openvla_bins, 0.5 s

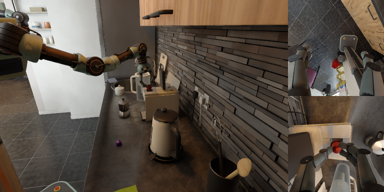R 30 -74 1084, 25 90 37, -96 28 -4, 15, tips 0 -17 145, 12 15 146, -12 16 146. L -797 -298 1162, 2 92 39, 80 22 -56, 126, tips 0 75 145, 12 -74 147, -12 -74 147. Camera 605, -2 -92 -40

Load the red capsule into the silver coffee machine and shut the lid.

134 135 131 128 128 128 1 128 128 128 128 128 128 128 128 128 128 128 128 128 128 128 255 128 128 128 128 128 128 128 128 128
